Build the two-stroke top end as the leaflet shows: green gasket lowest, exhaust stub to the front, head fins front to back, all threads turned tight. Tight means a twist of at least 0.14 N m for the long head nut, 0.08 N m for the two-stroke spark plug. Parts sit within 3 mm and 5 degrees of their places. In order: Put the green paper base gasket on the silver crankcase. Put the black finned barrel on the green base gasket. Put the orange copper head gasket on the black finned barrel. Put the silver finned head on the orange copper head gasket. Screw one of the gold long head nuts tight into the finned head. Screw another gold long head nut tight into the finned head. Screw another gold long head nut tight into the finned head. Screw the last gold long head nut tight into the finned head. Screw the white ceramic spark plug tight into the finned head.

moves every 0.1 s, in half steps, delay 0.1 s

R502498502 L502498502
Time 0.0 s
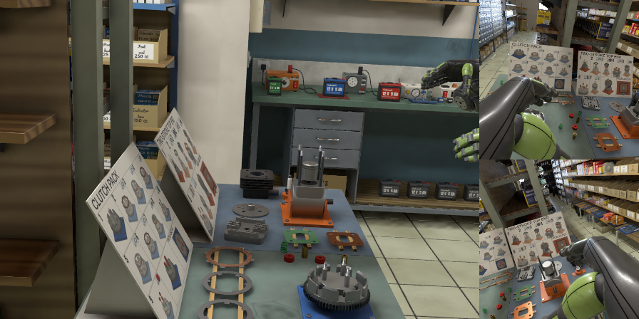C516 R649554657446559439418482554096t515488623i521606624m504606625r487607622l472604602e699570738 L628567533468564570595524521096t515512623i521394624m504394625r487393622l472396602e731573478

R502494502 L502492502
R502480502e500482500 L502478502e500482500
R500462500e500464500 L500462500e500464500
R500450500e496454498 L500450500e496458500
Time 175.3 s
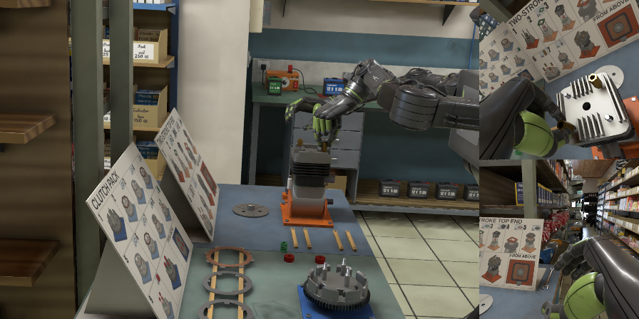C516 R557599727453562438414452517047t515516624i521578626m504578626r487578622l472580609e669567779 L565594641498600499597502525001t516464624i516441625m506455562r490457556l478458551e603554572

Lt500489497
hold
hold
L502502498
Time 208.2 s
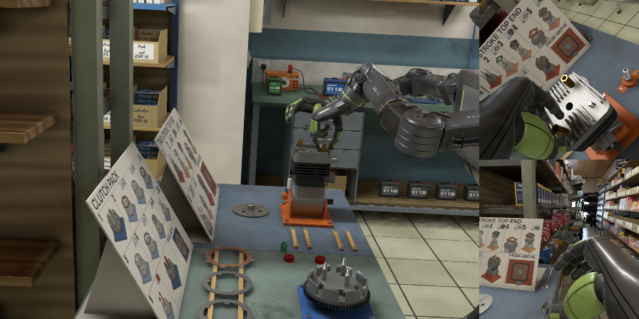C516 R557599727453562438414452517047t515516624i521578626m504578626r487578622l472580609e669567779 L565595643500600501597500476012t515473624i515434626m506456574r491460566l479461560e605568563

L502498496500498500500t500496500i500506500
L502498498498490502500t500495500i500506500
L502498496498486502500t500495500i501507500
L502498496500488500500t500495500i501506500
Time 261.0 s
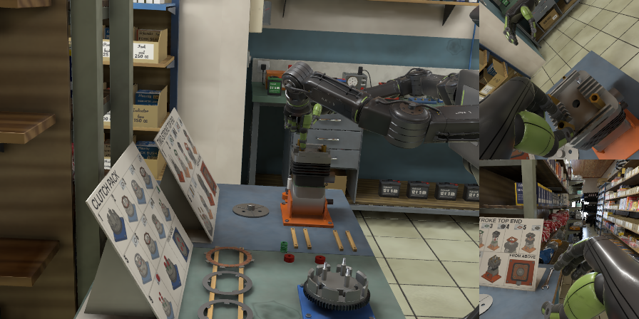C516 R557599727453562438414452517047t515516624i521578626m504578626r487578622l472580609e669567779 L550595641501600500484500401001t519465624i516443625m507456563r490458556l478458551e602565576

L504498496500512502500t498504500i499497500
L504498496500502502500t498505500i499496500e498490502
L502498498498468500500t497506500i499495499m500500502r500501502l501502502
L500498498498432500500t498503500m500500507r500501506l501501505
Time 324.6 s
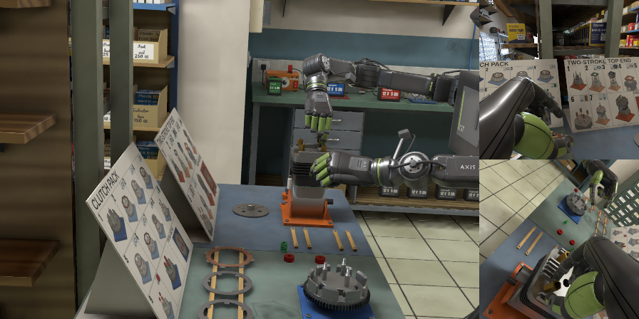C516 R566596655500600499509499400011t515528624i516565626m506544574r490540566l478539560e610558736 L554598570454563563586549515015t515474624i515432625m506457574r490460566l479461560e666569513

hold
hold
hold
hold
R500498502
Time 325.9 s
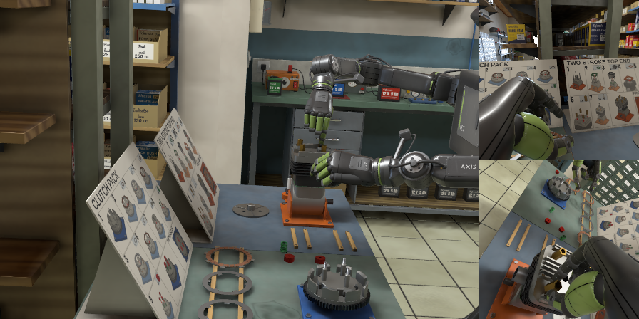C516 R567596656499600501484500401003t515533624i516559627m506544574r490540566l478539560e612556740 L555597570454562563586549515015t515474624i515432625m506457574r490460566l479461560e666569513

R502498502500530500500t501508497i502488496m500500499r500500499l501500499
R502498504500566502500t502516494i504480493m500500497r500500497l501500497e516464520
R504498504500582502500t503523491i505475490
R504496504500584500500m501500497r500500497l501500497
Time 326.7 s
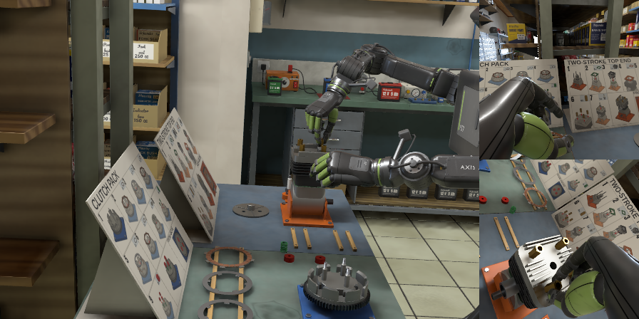C516 R566597655500600500416500446001t514535624i516557626m507544569r490540561l479540555e615544741 L554598570454563563586549515015t515474624i515432625m506457574r490460566l479461560e666569513

R504496502502572502500t502510497i502488496r500500499l500500499
R504496502500540500500t499500500i499500500m500500502r500500501l500500501
R504496504500516500500t500497500i499502500m500500502
R504498504502510500500t500496500i499504500
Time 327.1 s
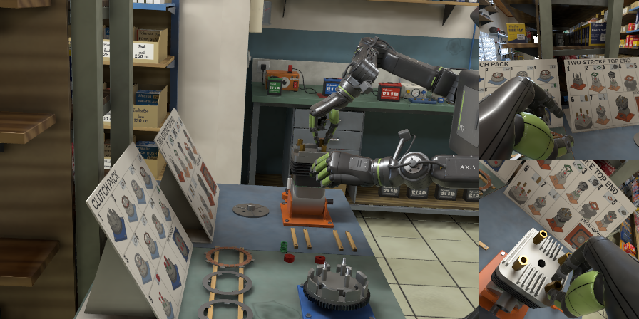C516 R566597655500600500400500491001t513535624i516557626m507544567r491540559l479540553e611539732 L554598570454563563586549515015t515474624i515432625m506457574r490460566l479461560e666569513

R504498502502484500500t501493500i499507499m500500502r500500502l501500502
R502498502502444498500t501497500i499507498m500500502l501499502e514512538
R502498504500418500500i500504499m500500502r500500502l500499502
R502498504500412500500t501501500i500501500m500500502r500500502l500500502
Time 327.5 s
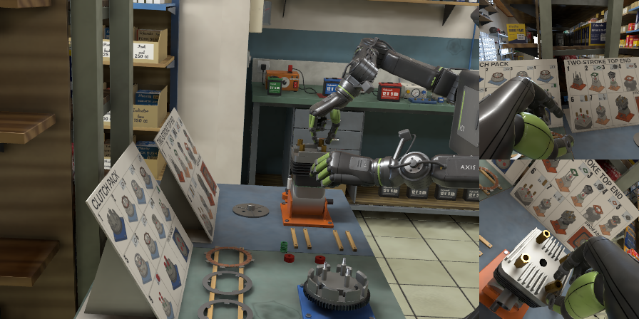C516 R567597655501600501402501478011t514528624i515565625m507544571r491540562l479539556e612540735 L554598570454562563586549515015t515474624i515432625m506457574r490460566l479461560e666569513

R502498504500412500500t501500500l500500502
R500498502498416500500i500499500m500500502r500500502e504530520
R500500500498418500500l500500502
R502498500500416500500i500499500r499500502
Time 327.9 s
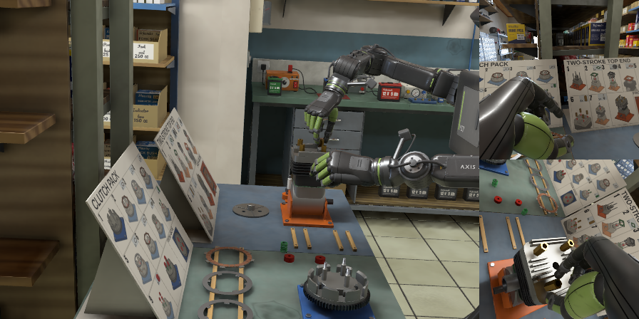C516 R567597656500600501435501424011t515529624i515566625m507544573r491540564l479539558e615547743 L554598571454563563586549515015t515474624i515432625m506457574r490460566l479461560e666569513

R502500502500414500500
R502498504498412500500
R504498502500408500500t500504500i500495500
R504498502500398500500m499499501e464518422
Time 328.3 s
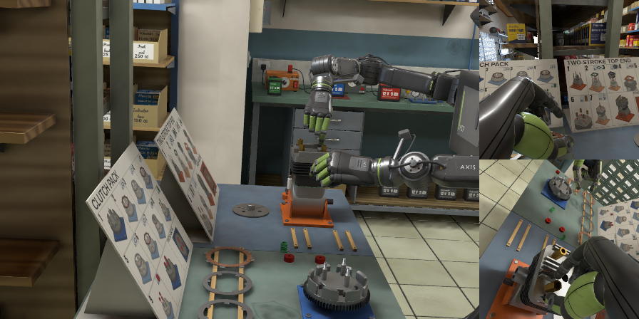C516 R566596656500600501492501400011t515529624i515565625m507544574r490540566l479539559e611556739 L554598570454563563586549515015t515474624i515432625m506457574r490460566l479461560e666569513

R504500500500406500500i500495500
R504498500500442502500t500503500i501495500
R504498502500474502500t500499500i501495500
R504498506500488500500i500495500
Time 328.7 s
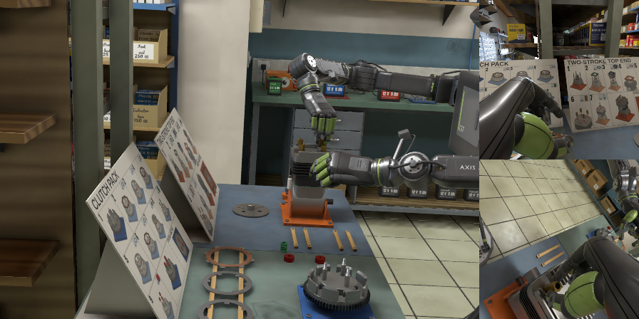C516 R566596655499600499551500414005t515531624i516559626m506543575r490540566l479539560e605559725 L554598570454563563586549515015t515474624i515432625m506457574r490460566l479461560e666569513

R502498504502506500500t500503499i500497499
R500500502502546500500t501512497i502489496m500500498r500501499l500501499e512494536
R500500504500580500500t502520494i503482492m501500497r500500497l501500497
R500498506500592502500t502522493i503481492m501500497l501500497
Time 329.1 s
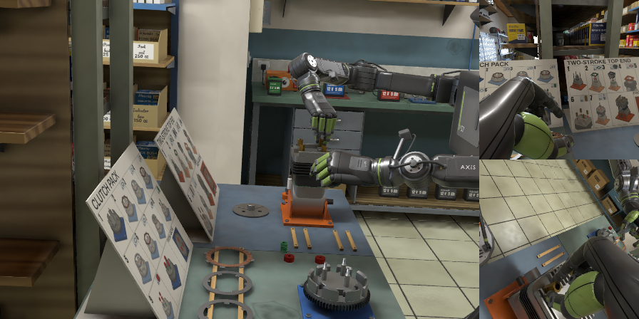C516 R567597655500600500543500410003t515532624i516556625m506543574r490540565l479539559e606558727 L554598570454563563586549515015t515474624i515432625m506457574r490460566l479461560e666569513

R500498504500594502500t503522492i504479490m500500497r500500497l501501497e532472562
R500496504498592502500m500500497r500500497l501501497
R502496504498590502500m500500497r500500497
R502496504498586500500m500500497r500501497l500500498
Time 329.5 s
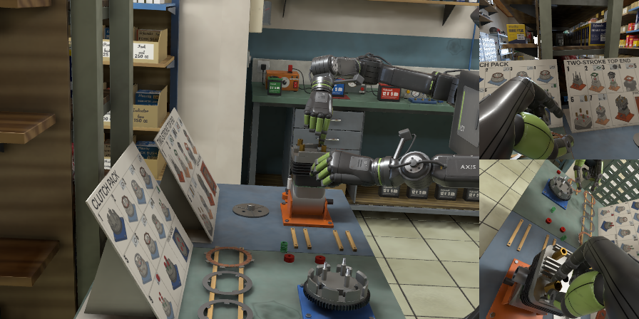C516 R566597655500600501477501403001t514534624i517557625m506543570r490540561l479540555e613553741 L555597570454563563586549515015t515474624i515432625m506457574r490460566l479461560e666569513

R502496504498582500500e512448500
R504496504500582502500m500500497r500501497l500500498e502464490
R504496504500586502500
R502496502500590502500t504519493m500500497r500501498l500501498
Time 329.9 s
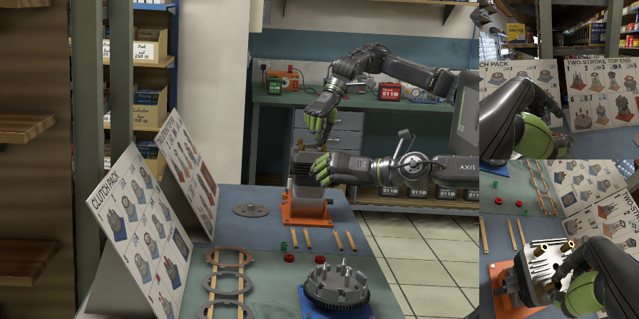C516 R566597656500600501425501434000t514535624i517557626m506544567r490541558l479540553e615544742 L554598570454562563586549515015t515474624i515432625m506457574r490460566l479461560e666569513

R504496502500590500500t504517494i503480492l500501499
R504496502500568502500t502508498i501491497m500500499
R504496500500536502500t499500500i496501500m500500502r500499501l500499501
R502496502502516500500t501497500i493505500m500500502
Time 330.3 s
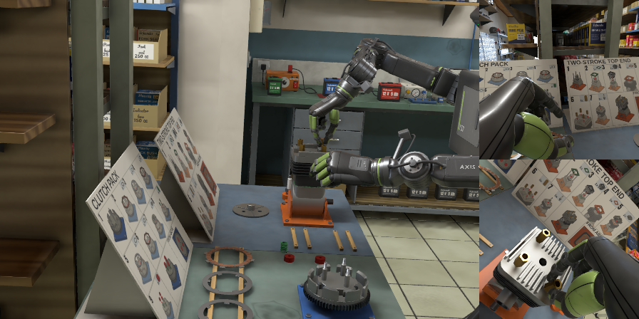C516 R566597656501600500401501488000t513535624i524554625m506544564r490542556l478541551e612540733 L554598570454563563586549515015t515474624i515432625m506457574r490460566l479461560e666569513

R500496508502510500500t500494500i497505500
R502498508500482500500t500493500i498507499m500500503r500500502l501500502
R502498504500442500500t501496500i498506499m500500505r500501504l501500503
R502498502500416500500t501499501i498504500m500500502r500500504
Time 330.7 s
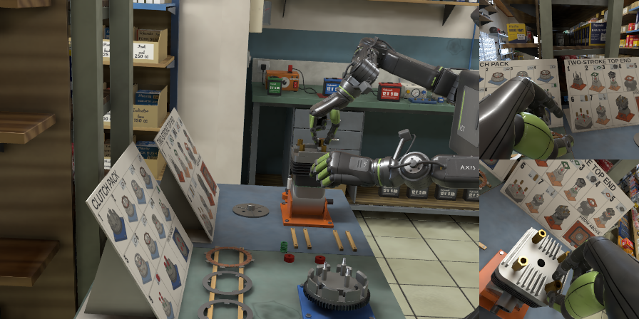C516 R566597656500600501400501490008t514530624i517562626m506543567r490540558l478540553e611540733 L554598570454563563586549515015t515474624i515432625m506457574r490460566l479461560e666569513

R502498502500410500500i499500501m500500502
R502498500500412502500i499499500m500500502r500500502l500500502e512526532
R500498500500414502500r500500502
R502498500500414500500m500500502
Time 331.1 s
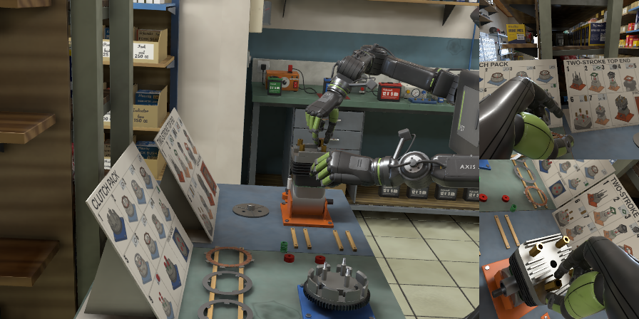C516 R567597656501600501420501440011t515529625i515566626m507543570r490540562l479540555e615546742 L554597571454563563586549515015t515474624i515432625m506457574r490460566l479461560e666569513

R502498502498414500500m500500502r500500502l500500502
R502498504498414500500m500500502
R502498504500412500500m500500502r500500502
R504498500500428500500l500500501
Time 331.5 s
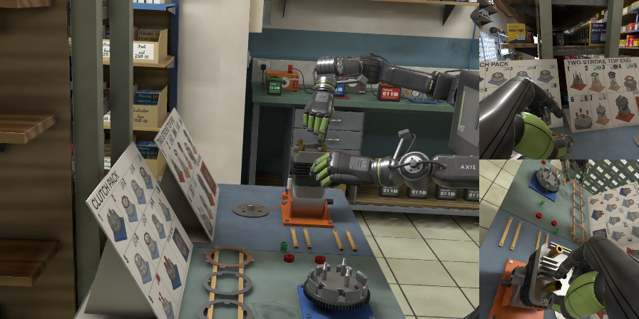C516 R566597656500600501479500402010t515529625i515565625m507543573r490541564l478540558e612555741 L554598570454563563586549515015t515474624i515432625m506457574r490460566l479461560e666569513

R504498500500464500500
hold
Rl501499501
hold
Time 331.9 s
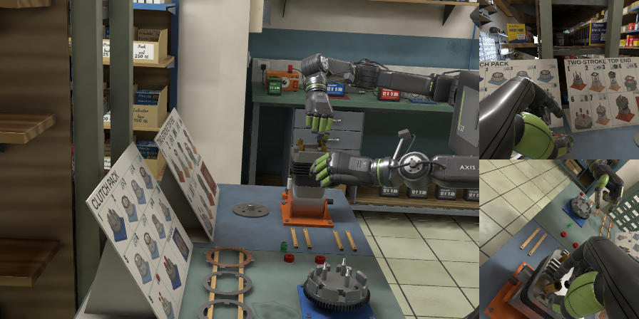C516 R566597655500600500511500401010t515529625i515565625m507543574r490541566l478540559e609558735 L554598570454562563586549515015t515474624i515432625m506457574r490460566l479461560e666569513

hold
R500500500498496500500t500506500i500496500
R500500500498492500500
R502500502500492500500t500506500i500496500
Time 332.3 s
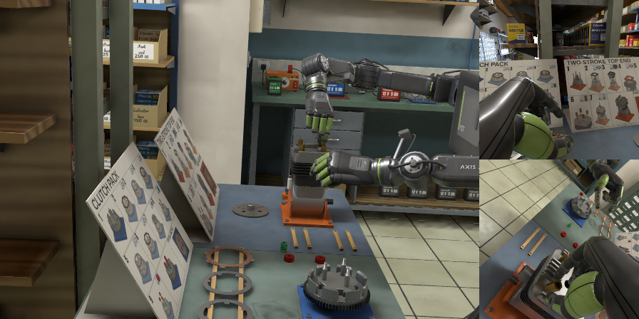C516 R567596656500600500511500401010t515529625i515565625m507543574r490540566l479539560e609558735 L554598570454563563586549515015t515474624i515432625m506457574r490460566l479461560e666569513

R502498502500490500500t500500499i500495500e496494490
R502498502500490500500t500500499
R502498500500498500500i500495500
R502498502500532502500t501504499i501496499
